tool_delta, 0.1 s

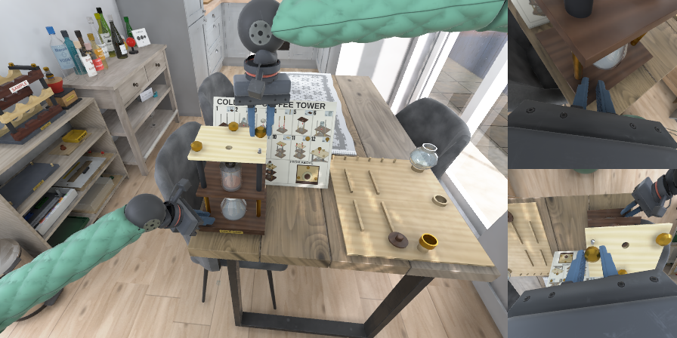R 16 309 491, 0 100 0, -100 0 -10, 27. L -137 604 468, 54 70 47, 65 0 -76, 16. Base. Camera 647, 0 66 75, 100 0 0

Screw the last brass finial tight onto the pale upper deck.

R501503504500500500493 L496500505500498500500 B500500500
